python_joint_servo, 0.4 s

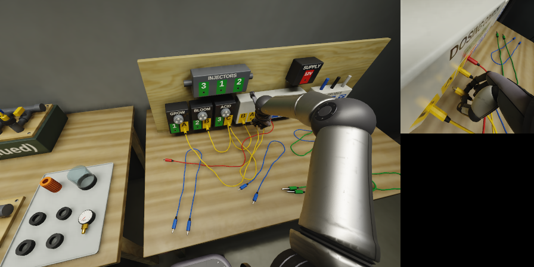R joints 120 36 14 69 114 40 -60, 608 -383 56, 37 31 -88, -3 -94 -34, 2, tips 14 28 91, 16 47 93, 6 38 53, -8 37 47. Torso joints 710. Base. Head -12 48. Camera 128 -19 602, 66 -14 -74, -21 -98 0
arm.servo_j([2.087, 0.624, 0.237, 1.211, 1.993, 0.700, -1.045])
arm.gripper.move(0.002)
arm.move_thumb(0.014, 0.028, 0.091)
arm.move_index(0.016, 0.047, 0.093)
arm.move_middle(0.006, 0.038, 0.053)
arm.move_ring(-0.008, 0.037, 0.047)
torso.move(0.710)
base.move(0.000, 0.000, 0.000)
head.move(-0.209, 0.836)

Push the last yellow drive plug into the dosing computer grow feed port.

arm.servo_j([2.032, 0.608, 0.283, 1.124, 2.027, 0.733, -1.090])
arm.gripper.move(0.000)
arm.move_thumb(0.016, 0.043, 0.083)
arm.move_index(0.019, 0.031, 0.083)
arm.move_middle(0.006, 0.038, 0.052)
arm.move_ring(-0.008, 0.037, 0.046)
